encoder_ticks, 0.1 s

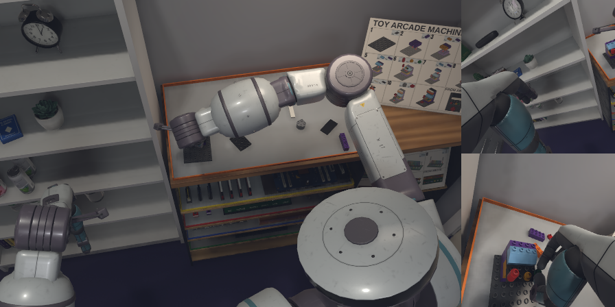R joints 147 13 -108 96 77 -102 130, 775 37 71, 5 -6 -100, 63 -78 8, 0, tips 24 43 133, 27 72 135, 9 54 81. L joints 52 91 22 120 91 -90 31, 561 473 274, 0 0 -100, -100 0 0, 119, tips 21 14 152, 30 -130 154, 6 -130 154. Torso joints 270. Camera 28 340 1183, 49 -26 -83, -47 -88 0
3726,2197,816,3146,2926,890,3522,0,24,43,133,27,72,135,9,54,81,2640,3086,2297,3418,3085,1028,2399,119,21,14,152,30,-130,154,6,-130,154,270

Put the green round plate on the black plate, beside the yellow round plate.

3721,2195,814,3145,2923,892,3525,0,24,45,132,28,70,134,9,54,81,2640,3086,2297,3418,3085,1028,2399,119,21,14,152,30,-130,154,6,-130,154,270
